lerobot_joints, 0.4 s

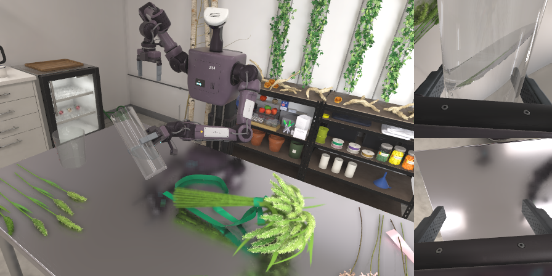R joints 162 33 -128 113 -80 56 155, 393 -171 324, 0 0 -100, 0 100 0, 110. L joints 30 14 -39 88 25 -26 -25, 738 83 167, 100 -9 -1, 7 71 70, 90. Torso joints 745. Camera 1364 739 658, -78 -45 -45, -53 85 8
{"right_j1.pos": 162.4, "right_j2.pos": 32.8, "right_j3.pos": -127.6, "right_j4.pos": 112.7, "right_j5.pos": -79.5, "right_j6.pos": 55.5, "right_j7.pos": 154.5, "right_grip.pos": 100, "left_j1.pos": 29.9, "left_j2.pos": 13.9, "left_j3.pos": -39.1, "left_j4.pos": 87.5, "left_j5.pos": 25.0, "left_j6.pos": -25.6, "left_j7.pos": -24.5, "left_grip.pos": 82, "t1.pos": 744.5}

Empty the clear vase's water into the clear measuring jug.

{"right_j1.pos": 162.6, "right_j2.pos": 33.0, "right_j3.pos": -127.5, "right_j4.pos": 113.1, "right_j5.pos": -79.5, "right_j6.pos": 55.5, "right_j7.pos": 154.8, "right_grip.pos": 100, "left_j1.pos": 42.4, "left_j2.pos": 4.2, "left_j3.pos": -47.3, "left_j4.pos": 69.1, "left_j5.pos": 28.8, "left_j6.pos": -24.2, "left_j7.pos": -35.6, "left_grip.pos": 73, "t1.pos": 744.9}
